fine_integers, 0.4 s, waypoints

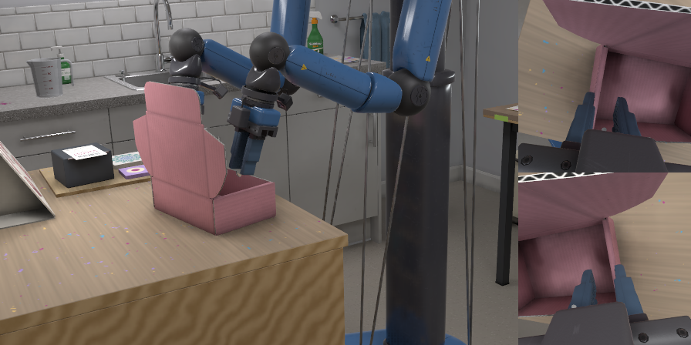R 499 -144 123, 25 15 -96, 1 -99 -15, 26. L 498 76 123, 24 -15 -96, 0 -99 16, 26. Base. Camera 1251 1111 484, -58 -76 -28, -78 62 -5
49905,-14387,12287,-29648,184,-3767,2579,49756,7568,12336,29629,334,3641,2599,0,0,0

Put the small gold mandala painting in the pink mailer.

49986,-14390,12211,-29644,183,-3756,2632,49845,7556,12271,29627,332,3640,2599,-230,-943,0
